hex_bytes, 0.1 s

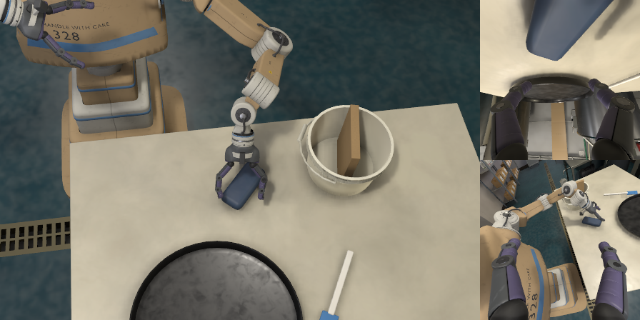R -324 1066 894, 83 55 10, -9 31 -95, 126, tips 0 -74 146, 0 74 147. L 58 1440 663, -1 76 -65, 100 -2 -3, 94, tips 0 56 146, 0 -55 147. Camera 1529, 3 88 47, 100 -4 0

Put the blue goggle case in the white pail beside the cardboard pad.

8008008008008008000008008008008008008008237ED7DD88F8138AC40C800800800800800800
